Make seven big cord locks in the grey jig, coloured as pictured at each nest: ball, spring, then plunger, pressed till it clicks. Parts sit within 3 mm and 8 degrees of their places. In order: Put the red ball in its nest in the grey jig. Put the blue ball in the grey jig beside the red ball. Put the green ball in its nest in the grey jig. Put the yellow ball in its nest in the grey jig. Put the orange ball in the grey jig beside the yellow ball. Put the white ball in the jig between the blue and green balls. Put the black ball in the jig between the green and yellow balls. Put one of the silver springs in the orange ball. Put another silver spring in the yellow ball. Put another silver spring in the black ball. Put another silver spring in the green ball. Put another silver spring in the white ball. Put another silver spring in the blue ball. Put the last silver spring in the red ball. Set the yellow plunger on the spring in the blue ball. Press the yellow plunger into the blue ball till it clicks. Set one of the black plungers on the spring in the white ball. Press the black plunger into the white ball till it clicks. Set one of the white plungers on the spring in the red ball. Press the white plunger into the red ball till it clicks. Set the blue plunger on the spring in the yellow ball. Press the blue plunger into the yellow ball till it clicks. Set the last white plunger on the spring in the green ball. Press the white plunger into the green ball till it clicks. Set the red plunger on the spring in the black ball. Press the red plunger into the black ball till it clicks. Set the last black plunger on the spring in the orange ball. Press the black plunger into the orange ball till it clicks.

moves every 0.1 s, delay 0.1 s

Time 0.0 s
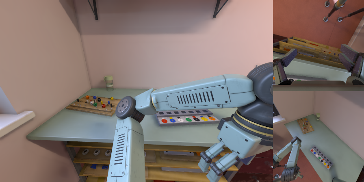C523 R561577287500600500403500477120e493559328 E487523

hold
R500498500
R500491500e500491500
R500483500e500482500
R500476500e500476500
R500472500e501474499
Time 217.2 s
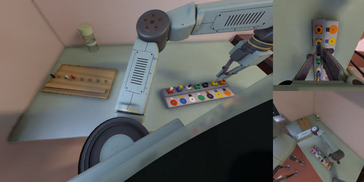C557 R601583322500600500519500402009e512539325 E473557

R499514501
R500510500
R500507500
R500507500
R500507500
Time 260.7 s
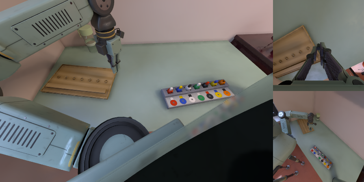C557 R475580332499600500582501443009e414537269 E473557

R559501497500509499500e520504548
R559501497500510499500e525505551
R557500497500509499500e530503549
R559499497500509499500e535498545
R559500498500509499500e540500545
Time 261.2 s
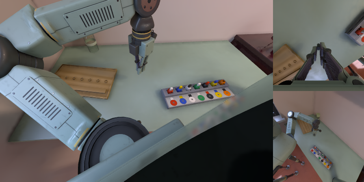C557 R506580330499600500572500430009e426537293 E473557

R558500497500509499500e543504544
R558501497501509499500e546501538
R558500497501509500500e549497532
R559500497500509500500e553505534
R557500497500509499500e553508530
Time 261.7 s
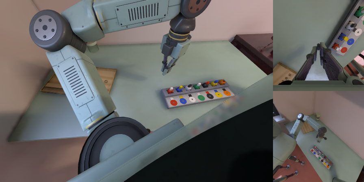C557 R537580328499600500559500420009e450536315 E473557

R558501497500509499500e554504523
R559500497501509499500
R558500497501509499500
R558500498501509499500
R559500498500509499500
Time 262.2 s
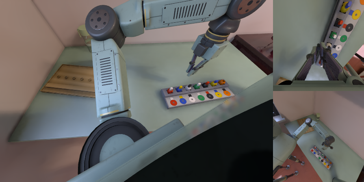C557 R567580327499600500546500411009e479537326 E473557

R558500498500509499500
R557501498501509499500
R557503498501509499500
R554506498501510499500
R545508499500509499500
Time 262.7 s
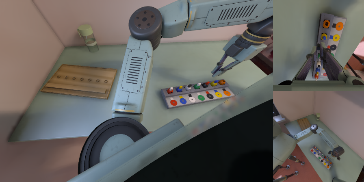C557 R598581325499600500530500405009e510538325 E473557

R532507500501507499500
R519505501501505499500
R509502501
hold
hold
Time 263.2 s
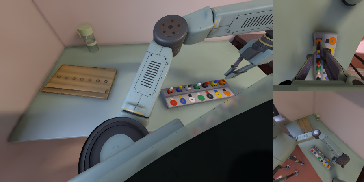C557 R613584324499600500520500402009e525541322 E473557

hold
hold
R500507500
R499513499
R499514499
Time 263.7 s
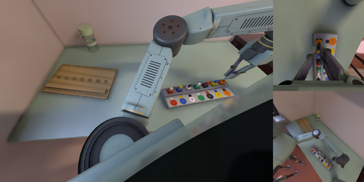C557 R613586324500600500520500402009e525542322 E473557

R500509500
R500508500
R500507500
R500507500
R500506501
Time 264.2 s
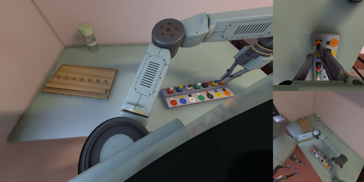C557 R613590324500600500520500402009e524544323 E473557

R500504501
hold
hold
R500501501500501500510
R500501501500501500507
R500501500500500500500
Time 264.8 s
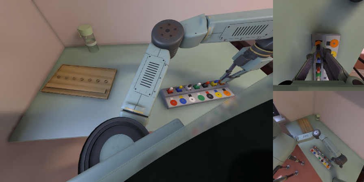C557 R613591324500600500519500402010e524545324 E473557

hold
R500497499
R500493500
R501491500
R502492500
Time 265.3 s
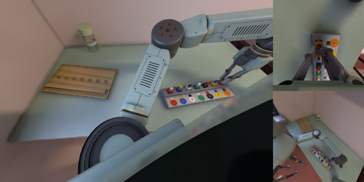C557 R613591324500600500519500402016e524544324 E473557

R503495500
hold
hold
hold
R500500500500500500484
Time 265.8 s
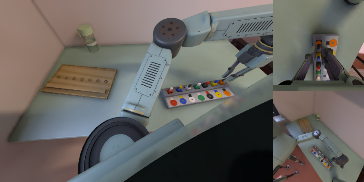C557 R614588324500600500519500402016e525543323 E473557

hold
hold
hold
hold
hold
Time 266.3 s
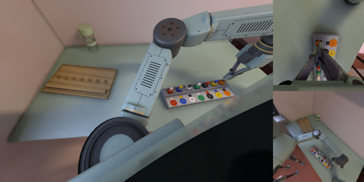C557 R614588324500600500519500402000e525543323 E473557

R500502500
R500506500
R500509500
R500511500
R500516501
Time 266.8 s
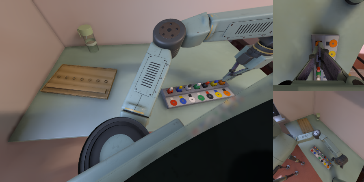C557 R614589324500600500519500402000e525544323 E473557

R500519501
R499520501
R499521502
R499517502
R500509502
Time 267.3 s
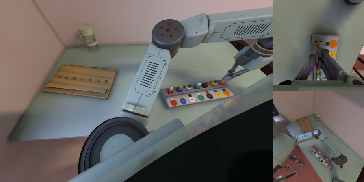C557 R614590325502600501519501402000e524544324 E473557

R500502502
R500495501
R499492500
R500493500
R500497500
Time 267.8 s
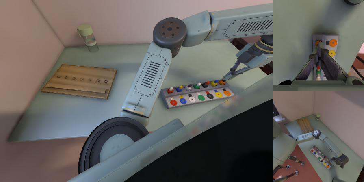C557 R614587324500600500519500402000e525543323 E473557

hold
hold
R499493500500500500540
R497485500500500500540
R495474499500500500540
R492468498500500500540
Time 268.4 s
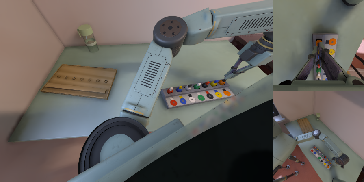C557 R613583324500600500519500402009e524540322 E473557

R490465498
R489464498
R489464498
R489465498
R489471498
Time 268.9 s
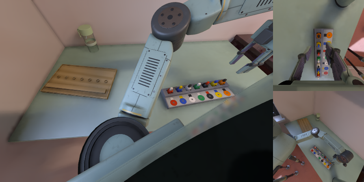C557 R608566323500600500519500402045e522534319 E473557

R490479498
R493490499
R496497499
hold
hold
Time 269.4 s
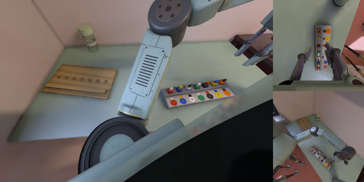C557 R604557323500600500519500402045e520529317 E473557

hold
hold
hold
hold
hold
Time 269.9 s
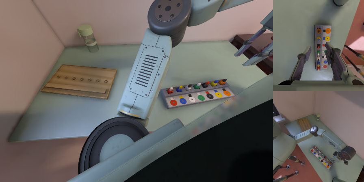C557 R604557322500600500519500402045e520529317 E473557

hold
hold
hold
hold
hold
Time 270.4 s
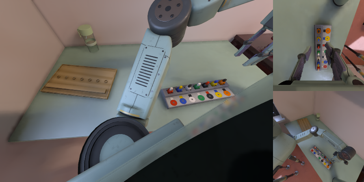C557 R604557322500600500519500402045e520529317 E473557

done
